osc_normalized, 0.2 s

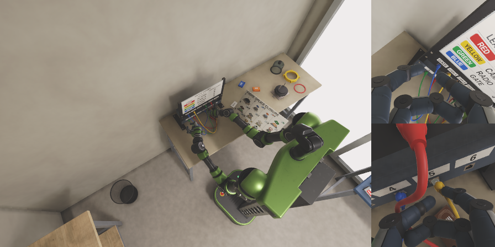R 723 -224 921, 62 -21 -75, -44 -89 -11, 0, tips 0 -5 144, 12 21 150, -12 -22 98. L 660 94 1152, 81 -21 -55, 14 -83 53, 0, tips 0 13 146, 12 -21 146, -12 22 97. Base. Camera 146 537 2552, 35 -27 -89, -68 -73 -5

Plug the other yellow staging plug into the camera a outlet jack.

[-0.006, -0.003, 0.000, -0.002, 0.002, 0.039, 1.00, 0.000, 0.000, 0.000, 0.000, 0.000, 0.000, 0.000, 0.000, 0.000, 0.000, 0.000, 0.000, 0.000, 0.000, 0.000, 1.00, 0.000, 0.000, 0.000, 0.000, 0.000, 0.000, 0.000, 0.000, 0.000, 0.000, 0.000, 0.000]
